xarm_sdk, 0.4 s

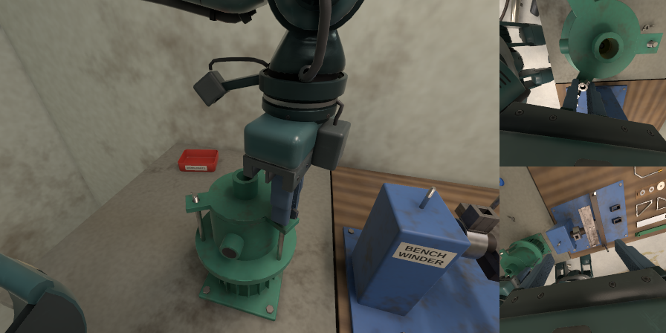R 422 -201 382, 0 0 -100, 0 -100 0, 110. L 303 60 231, 0 0 -100, 98 -18 0, 16. Base. Head 21 34. Camera 111 32 419, 77 30 -57, 36 -93 0
right.set_servo_cartesian([422.2, -200.8, 381.7, 180.0, 0.0, 0.0])
right.set_gripper_position(850)
left.set_servo_cartesian([302.8, 60.1, 231.2, 179.9, 0.2, 79.5])
left.set_gripper_position(125)
base.move(0.0, 0.0, 0.0)
head.move(21.2, 34.4)

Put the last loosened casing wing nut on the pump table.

right.set_servo_cartesian([422.5, -201.1, 381.5, 180.0, 0.0, 0.0])
left.set_servo_cartesian([304.6, 59.7, 236.7, 179.8, 0.2, 79.5])
left.set_gripper_position(13)
base.move(-0.1, -0.2, 0.0)
